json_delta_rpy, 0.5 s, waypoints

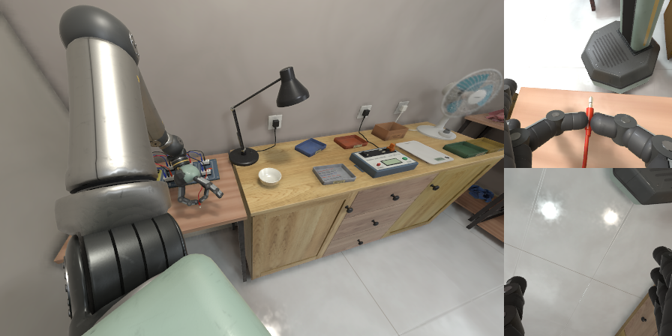R 322 -410 -5, 0 0 -100, 0 100 0, 126, tips 0 -75 145, 23 74 147, 0 74 147, -23 74 147. L 264 484 70, -9 -69 -72, -87 40 -28, 1, tips 0 12 128, 23 -79 145, 0 -7 131, -23 -80 144. Base. Head 45 38. Camera 113 62 552, 56 56 -62, 71 -71 0

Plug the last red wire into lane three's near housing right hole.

{"right": {"position": {"x": 0.0, "y": -1.1, "z": -0.6}, "rotation": {"roll": 0.1, "pitch": -0.1, "yaw": 0.0}}, "left": {"position": {"x": -20.8, "y": 4.3, "z": 103.3}, "rotation": {"roll": 15.8, "pitch": -21.5, "yaw": -43.3}, "grip": 0.00, "thumb": {"thumb_x": 0.0, "thumb_y": -11.9, "thumb_z": -7.4}, "index": {"index_x": 0.0, "index_y": 1.2, "index_z": 0.3}, "middle": {"middle_x": 0.0, "middle_y": 19.1, "middle_z": -14.0}, "ring": {"ring_x": 0.0, "ring_y": 2.0, "ring_z": 0.8}}}
